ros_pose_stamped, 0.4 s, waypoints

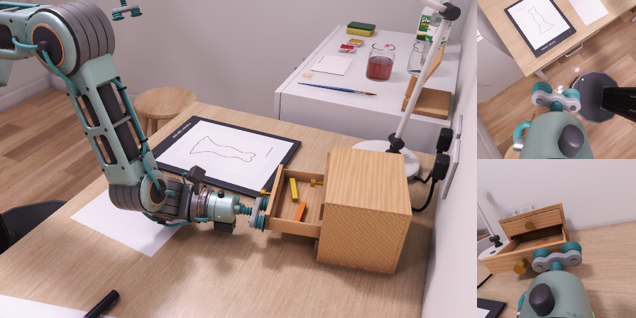R 583 -650 71, 85 -53 0, -53 -85 0, 40. L 441 0 256, 9 -50 -86, -99 4 -13, 40. Camera 358 -1153 566, 27 78 -57, 95 -32 0
right_pose: {position: {x: 0.5832, y: -0.6503, z: 0.0708}, orientation: {x: 0.681, y: -0.192, z: 0.679, w: 0.194}}
right_gripper: {position: 0.0400}
left_pose: {position: {x: 0.4414, y: 0.0001, z: 0.2563}, orientation: {x: 0.657, y: -0.707, z: 0.221, w: 0.142}}
left_gripper: {position: 0.0400}

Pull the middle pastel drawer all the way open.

right_pose: {position: {x: 0.5798, y: -0.6491, z: 0.0708}, orientation: {x: 0.685, y: -0.195, z: 0.675, w: 0.195}}
left_pose: {position: {x: 0.4412, y: 0.0002, z: 0.2565}, orientation: {x: 0.657, y: -0.707, z: 0.221, w: 0.142}}
